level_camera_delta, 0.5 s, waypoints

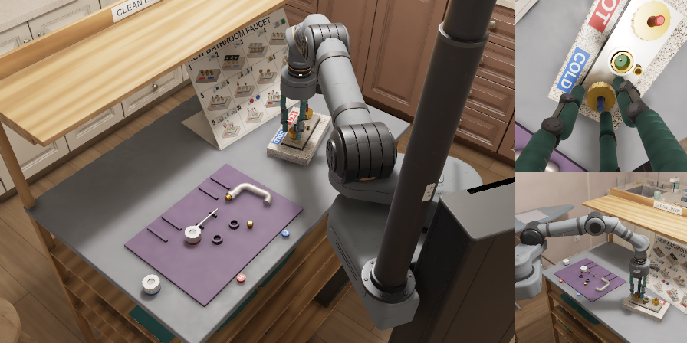R 114 991 1202, -1 100 0, 66 0 75, 43. Base. Camera 1072, 0 70 72, 100 0 0

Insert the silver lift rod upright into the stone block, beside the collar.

R494453495499495505500 B500500500
